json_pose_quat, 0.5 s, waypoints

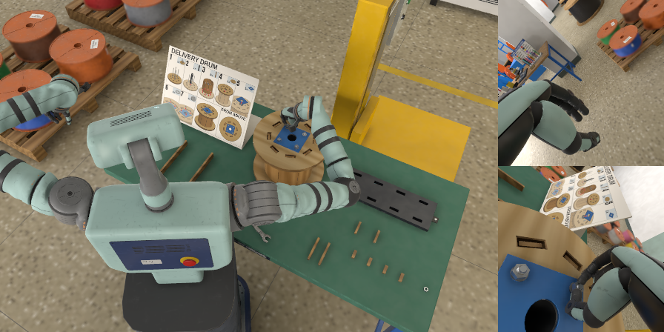R 470 -365 195, 0 -1 -100, 85 52 -1, 3, tips 15 28 90, 15 48 92, 5 38 53. L 398 376 348, 0 0 -100, -41 -91 0, 27, tips 13 -20 104, 18 -59 105, 3 -59 105. Base. Camera -466 -208 1289, 57 -1 -82, -3 -100 -1
{"right": {"position": [0.470, -0.365, 0.195], "rotation": [0.003, 0.489, 0.872, -0.007], "gripper": 0.003, "thumb": [0.015, 0.028, 0.090], "index": [0.015, 0.048, 0.092], "middle": [0.005, 0.038, 0.053]}, "left": {"position": [0.398, 0.376, 0.348], "rotation": [0.000, 0.978, -0.209, 0.001], "gripper": 0.027, "thumb": [0.013, -0.020, 0.104], "index": [0.018, -0.059, 0.105], "middle": [0.003, -0.059, 0.105]}, "base": [0.000, 0.000, 0.000]}

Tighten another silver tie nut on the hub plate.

{"right": {"position": [0.470, -0.364, 0.195], "rotation": [0.001, 0.535, 0.845, 0.000], "gripper": 0.011, "thumb": [0.014, 0.021, 0.090], "index": [0.014, 0.056, 0.091], "middle": [0.005, 0.037, 0.053]}, "left": {"rotation": [0.003, 0.978, -0.209, 0.001], "thumb": [0.013, -0.021, 0.104]}}
